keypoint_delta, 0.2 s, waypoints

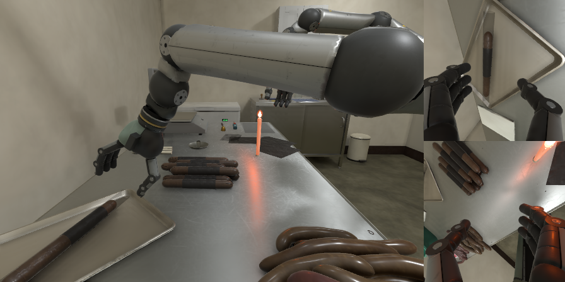R 238 88 835, -25 94 -23, 70 34 63, 85, tips 0 -52 145, 23 50 147, 0 51 147, -23 50 147. L -202 222 453, -51 85 8, 82 52 -23, 81, tips 0 50 145, 23 -48 147, 0 -48 147, -23 -48 147. Camera 370, 0 29 96, 100 1 0

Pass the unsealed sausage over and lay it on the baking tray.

done
